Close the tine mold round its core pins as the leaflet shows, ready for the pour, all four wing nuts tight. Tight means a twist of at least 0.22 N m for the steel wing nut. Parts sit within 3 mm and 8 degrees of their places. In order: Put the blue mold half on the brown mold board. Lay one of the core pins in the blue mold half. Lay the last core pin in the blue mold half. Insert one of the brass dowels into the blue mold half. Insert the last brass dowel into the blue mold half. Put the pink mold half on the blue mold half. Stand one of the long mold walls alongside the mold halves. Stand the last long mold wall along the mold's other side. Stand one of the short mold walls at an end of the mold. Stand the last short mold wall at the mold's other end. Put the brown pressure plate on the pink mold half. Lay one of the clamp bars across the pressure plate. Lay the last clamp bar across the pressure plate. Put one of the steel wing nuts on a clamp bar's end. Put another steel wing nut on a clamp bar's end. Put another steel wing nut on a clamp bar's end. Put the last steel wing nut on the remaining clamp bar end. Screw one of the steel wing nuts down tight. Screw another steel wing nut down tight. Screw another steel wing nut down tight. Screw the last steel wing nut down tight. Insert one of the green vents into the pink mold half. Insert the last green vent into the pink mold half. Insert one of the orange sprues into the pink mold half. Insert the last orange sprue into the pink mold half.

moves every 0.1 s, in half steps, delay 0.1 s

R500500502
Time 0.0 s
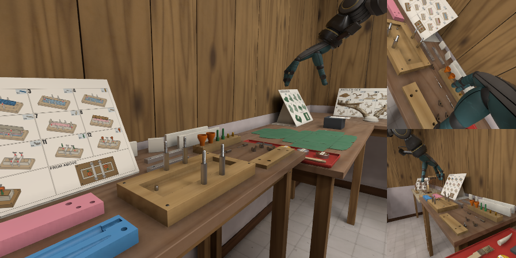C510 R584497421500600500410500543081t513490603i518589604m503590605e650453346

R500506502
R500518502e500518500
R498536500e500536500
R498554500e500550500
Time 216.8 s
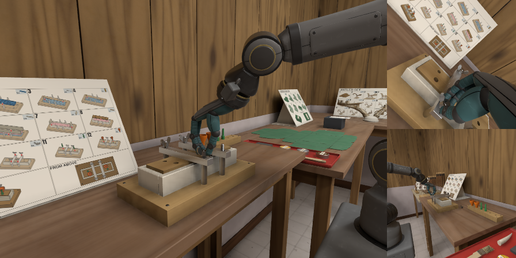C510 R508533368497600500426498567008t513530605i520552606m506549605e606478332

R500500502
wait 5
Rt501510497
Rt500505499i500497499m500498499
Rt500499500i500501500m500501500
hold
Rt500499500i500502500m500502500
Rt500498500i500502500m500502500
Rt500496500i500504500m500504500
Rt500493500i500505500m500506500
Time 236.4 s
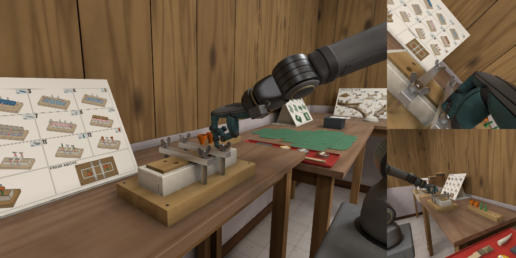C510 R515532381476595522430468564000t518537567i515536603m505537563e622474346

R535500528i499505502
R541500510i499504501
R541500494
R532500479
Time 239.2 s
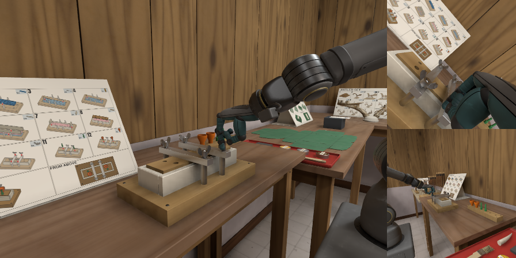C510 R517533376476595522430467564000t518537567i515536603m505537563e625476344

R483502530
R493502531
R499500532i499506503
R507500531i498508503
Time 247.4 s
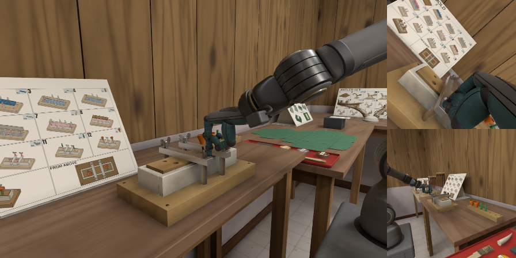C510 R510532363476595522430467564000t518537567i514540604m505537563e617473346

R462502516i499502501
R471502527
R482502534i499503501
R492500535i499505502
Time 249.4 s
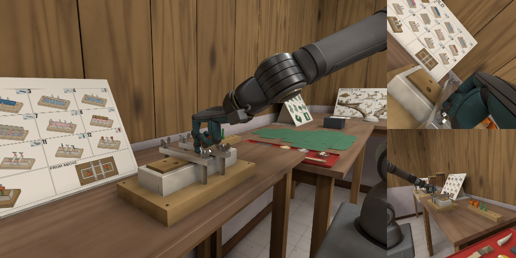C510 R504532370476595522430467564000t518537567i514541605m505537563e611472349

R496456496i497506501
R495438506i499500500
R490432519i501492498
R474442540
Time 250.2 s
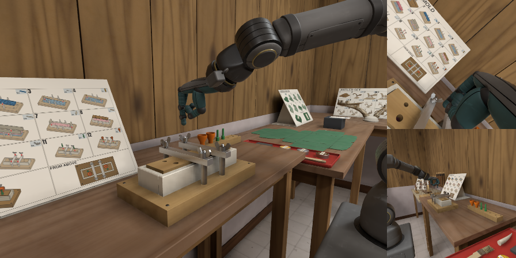C510 R496518378476595522430468564000t518537567i514541605m505537563e606472353

R455560548
R473568531
R486560517
R498538504
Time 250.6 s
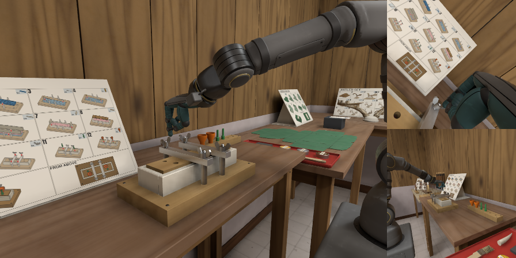C510 R488528385476595522430468564000t518537567i514540605m505537563e597473361

hold
hold
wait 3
R494500499
R486500495
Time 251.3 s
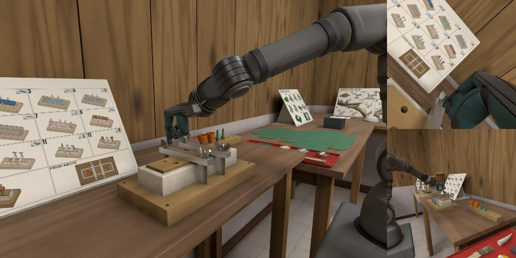C510 R488531385476595522430467564000t518537567i514540605m505537563e595473362

R474500495
R466500499
R465500512
R469500527
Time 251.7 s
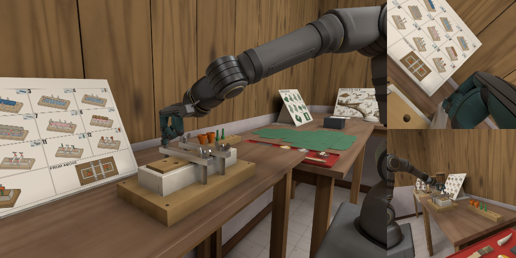C510 R485532384476595522430468564000t518537567i515539604m505537563e592474364

R482500538
R497500544i499504501
R516500542
R529500535
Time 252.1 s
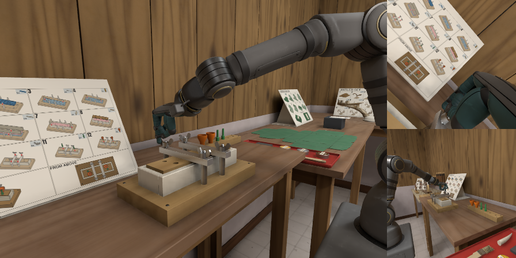C510 R481532389476595522430468564000t518537567i515538604m505537563e588476367

R540500520i499506502
R544500506i499506502
R539498488
R531498475
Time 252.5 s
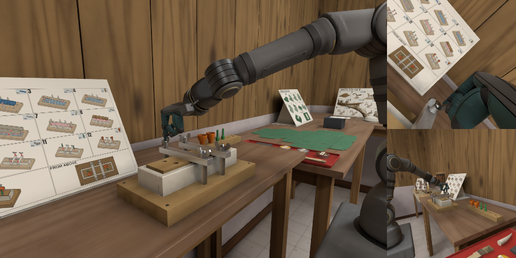C510 R486532393476594522430467564000t518537567i514543605m505537563e593474365

R516500463
R500500460
R482500462
R469500471i501496499
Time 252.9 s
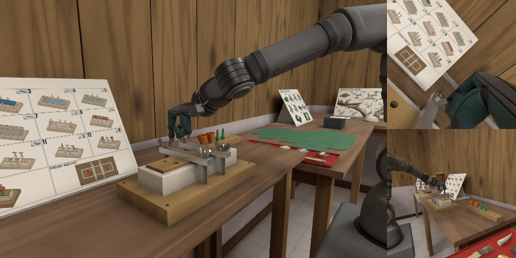C510 R490532388476594522430467564000t518537567i513546606m505537563e596473362

R459500486i501496499
R456500501i501495499
R462500520i500497499
R474500536
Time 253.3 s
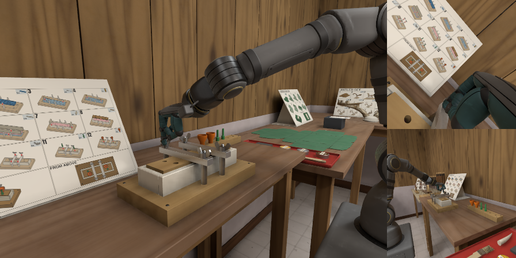C510 R484532384476595522430467564000t518537567i515539604m505537563e591474365

R492500541
R505500545
R522500538
R535500530i499503501
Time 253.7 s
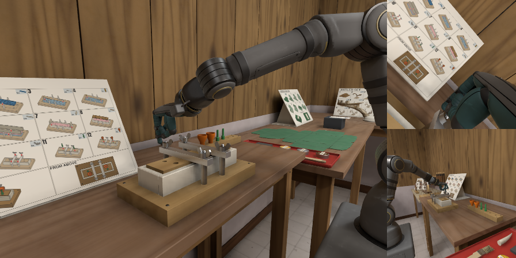C510 R481532390476595522430467564000t518537567i515535603m505537563e589475367

R543500514i499504501
R544500499i499503501
R536500480i499503501
R524500466i500503501
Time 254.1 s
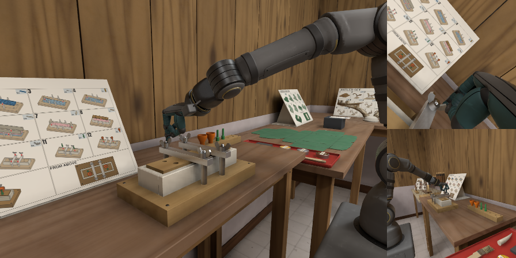C510 R487532393476594522430467564000t518537567i514540605m505537563e594474364

R506500460i500499500
R490500461i500498499
R475500467
R464500478
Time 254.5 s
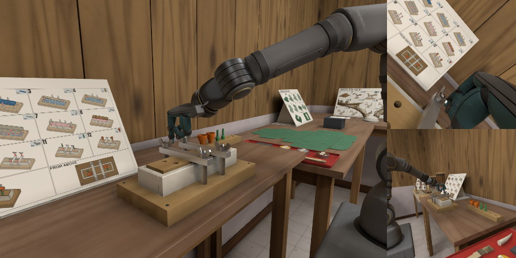C510 R489532387476594522430467564000t518537567i514544606m505537563e596473362

R458500496i500497499
R457500508
R467500529i500498500
R482500538
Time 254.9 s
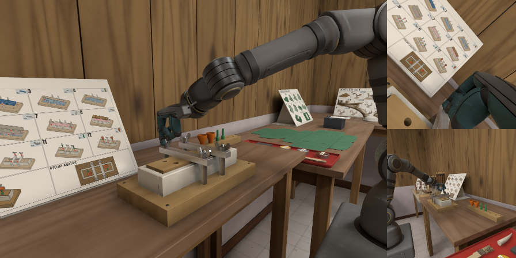C510 R483532385476595522430468564000t518537567i515538604m505537563e590475365

R499500544i500501500
R516500544i499503501
R531500535i499504502
R540500522i499505502
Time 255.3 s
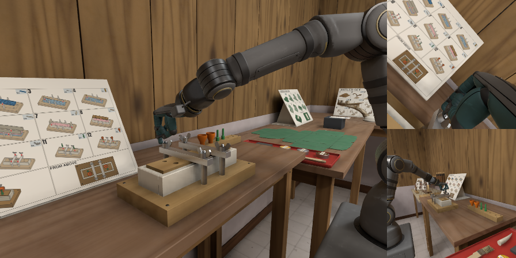C510 R481532391476595522430467564000t518537567i516534602m505537563e589475367

R544500505i499504501
R540500486i499503501
R529500473
R516500463i499503501
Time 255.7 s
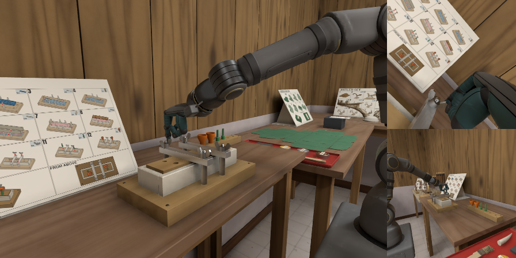C510 R488532392475594522430467564000t518537567i514543605m505537563e595473363

R498500462i500499500
R482500462i500497499
R467500472i501496499
R457502484i501497499
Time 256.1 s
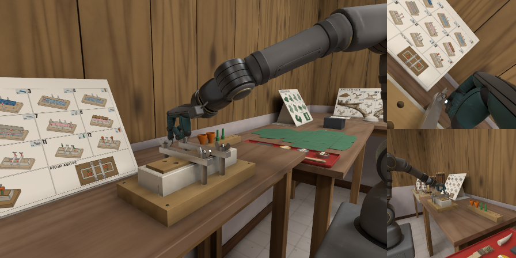C510 R489532386476594522430467564000t518537567i514545606m505537563e595473362

R456502497i501497499
R463502512i500499499
R473502525500500500500
R483502530
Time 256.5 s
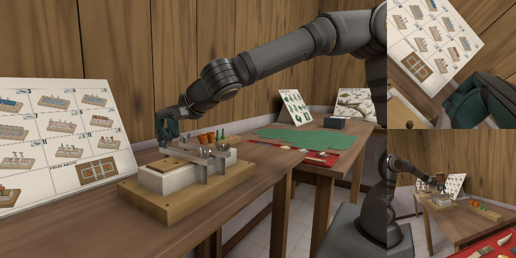C510 R482533384476595522430468564000t518537567i515538604m505537563e589475366

R491500533i499504502
R499500532
R507500531i499505502
R511500529
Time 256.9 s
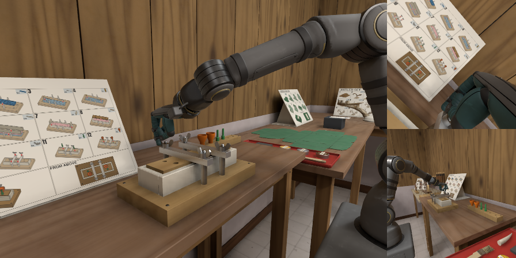C510 R480533388476595522430468563000t518537567i516533601m505537563e587476367

R515500528
R517500526
hold
R516500524i499505502
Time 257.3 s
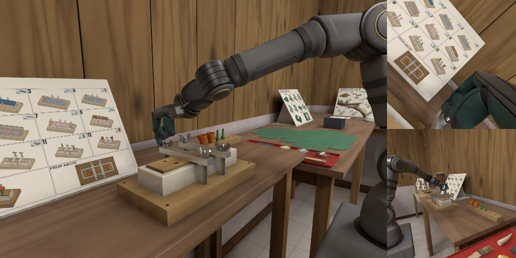C510 R480533389475595521429467563000t518537567i516533601m505537563e588476367

hold
hold
hold
R509500515
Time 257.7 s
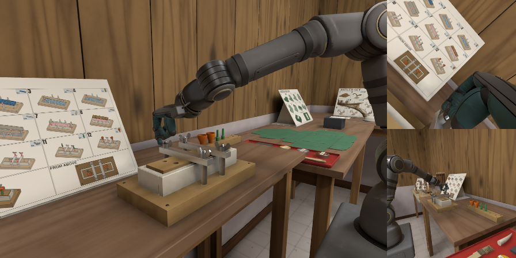C510 R480533390475595521429467563000t518537567i516534601m505537563e589475367

R506500505i499504502
R504498496i499503502
R503492490
R503470490i499501501
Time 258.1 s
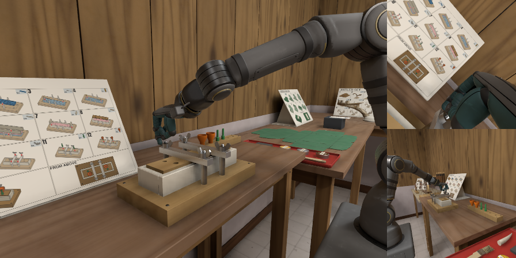C510 R481533389476595522430467564000t518537567i516535602m505537563e588476367

R505446494i500499500
R514432501i500500501
R531430513i499503501
R561452530i499504502
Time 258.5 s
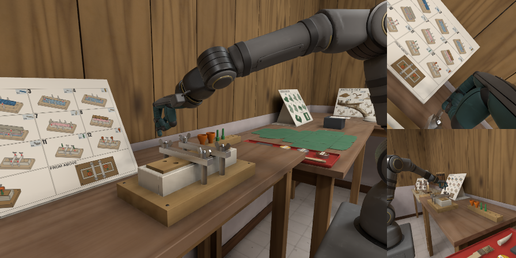C510 R482525388476595522430467564000t518537567i515536603m505537563e590475366

R584480543
R586520547
R568546541
R540562526
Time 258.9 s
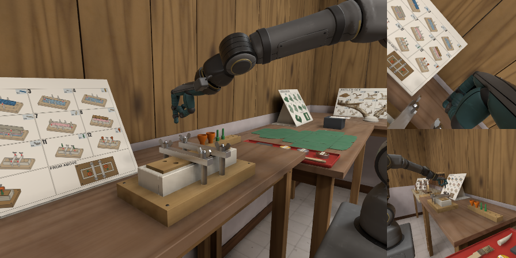C510 R494521394475594522430467563000t518537567i514540605m505537563e602472358

R517562514
R504544504
hold
R500506500
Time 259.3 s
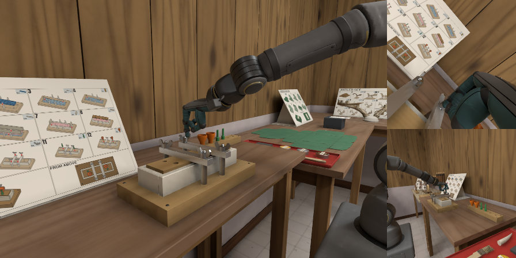C510 R499531397476595522430467564000t518537567i514540605m505537563e603472357

hold
hold
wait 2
R492498499
R484500500
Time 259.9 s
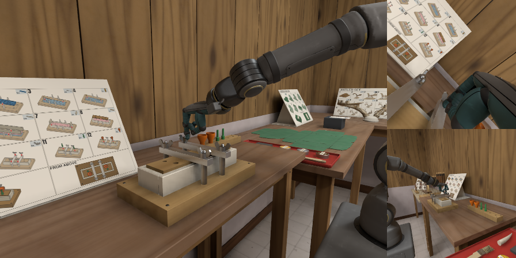C510 R498531397476595522430467564000t518537567i514540605m505537563e603472357

R473500505
R469500513
R471500525
R480500534i500501500
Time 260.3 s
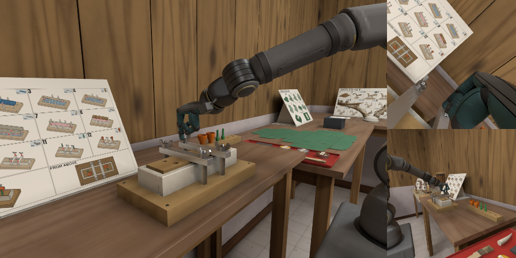C510 R494532398476595522430468564000t518537567i515538604m505537563e600472360

R496500542
R512500543i499504502
R526500537
R538500526i499504502
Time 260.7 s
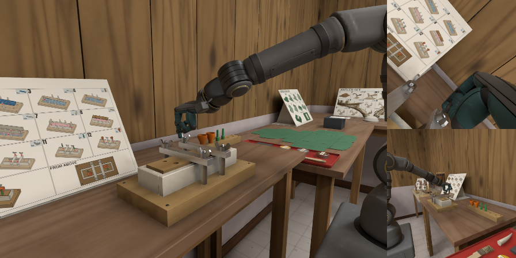C510 R493532404476595522430468564000t518537567i515537603m505537563e598473363

R543500508i499503501
R541500490i500503501
R531500475i500501500
R518500464
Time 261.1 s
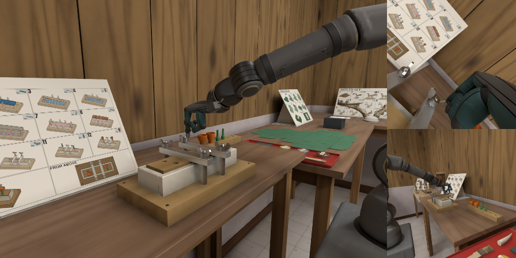C510 R500532404476594522430467564000t518537567i514543606m505537563e602472358

R502500460i500498499
R486500462
R471500473i500499500
R461500484
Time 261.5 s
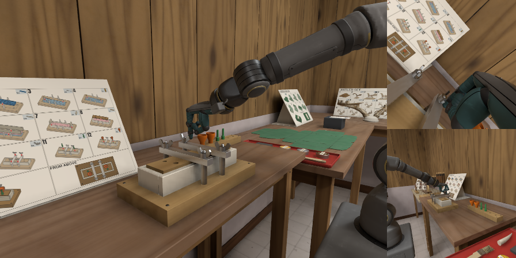C510 R500532398476595522430467564000t518537567i514540604m505537563e605472356

R458500502
R460500518
R473500531
R488500541
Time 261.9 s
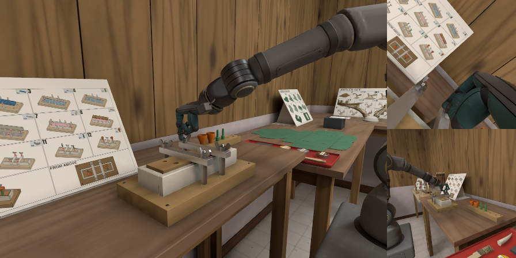C510 R493532398476595522430468564000t518537567i515538604m505537563e599472361

R506500543
R520500540i499505502
R533500530
R541500516i499505501
